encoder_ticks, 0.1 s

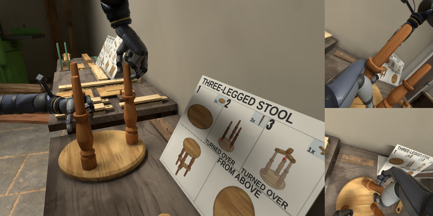R joints 111 8 -109 86 98 -81 110, 523 26 276, -31 22 -93, 75 -54 -38, 28, tips 13 26 123, 24 69 125, 5 68 124, -10 43 56, -22 41 51. L joints -17 31 -15 116 114 -28 -12, 394 72 154, 1 -99 -12, -99 1 -16, 36, tips -26 17 107, 20 -35 73, 6 -32 77, -8 -25 78, -19 -29 83. Torso joints 697. Base. Camera 260 -635 437, 47 80 -37, 86 -51 -2
3312,2142,805,3022,3167,1123,3294,28,13,26,123,24,69,125,5,68,124,-10,43,56,-22,41,51,1857,2400,1882,3365,3348,1728,1912,36,-26,17,107,20,-35,73,6,-32,77,-8,-25,78,-19,-29,83,697,0,0,2048

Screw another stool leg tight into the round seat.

3284,2174,841,3035,3123,1176,2970,35,14,22,124,23,71,125,6,73,125,-10,42,60,-22,40,56,1854,2391,1886,3357,3354,1719,1899,36,-27,17,107,20,-36,70,5,-33,72,-8,-25,72,-17,-30,83,696,0,0,2048
